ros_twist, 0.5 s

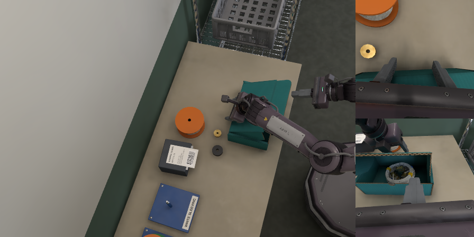R 467 -9 145, 88 20 -43, 23 -97 2, 0. L 677 112 68, 46 -14 -87, 4 -98 18, 70. Base. Camera 424 691 1441, 29 -30 -91, -88 -45 -14

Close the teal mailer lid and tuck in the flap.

right_twist: {linear: {x: -0.060, y: 0.080, z: 0.115}, angular: {x: -0.19, y: 0.65, z: 0.21}}
right_gripper: {position: 0.000}
left_twist: {linear: {x: 0.000, y: 0.000, z: 0.000}, angular: {x: 0.00, y: 0.00, z: 0.00}}
left_gripper: {position: 0.070}
cmd_vel: {linear: {x: 0.000, y: 0.000}, angular: {z: 0.000}}
